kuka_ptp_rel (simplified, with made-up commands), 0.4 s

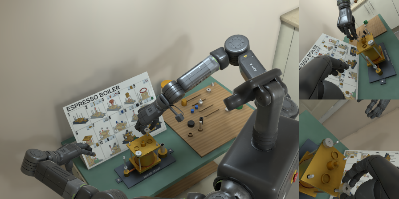R joints 106 43 -115 110 67 -38 17, 505 -111 178, 23 -14 -96, 53 85 1, 18, tips 15 31 124, 24 64 126, 6 64 124, -10 43 56, -22 42 51. L joints 78 22 -44 31 102 -99 -88, 596 194 208, -4 -28 -96, 10 95 -28, 96, tips 15 12 123, 21 -106 124, 4 -106 125, -13 -107 122, -28 -104 102. Torso joints 291. Base. Camera -147 727 1281, 45 -60 -66, -83 -56 -6

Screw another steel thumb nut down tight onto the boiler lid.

R: PTP_REL {A1 -0.46, A2 -0.07, A3 -0.03, A4 -0.16, A5 -0.55, A6 0.19, A7 0.23}
R: GRIP(2.9)
L: PTP_REL {A1 0.01, A2 -0.02, A3 -0.01, A4 -0.05, A5 -0.01, A6 0.00, A7 -0.02}
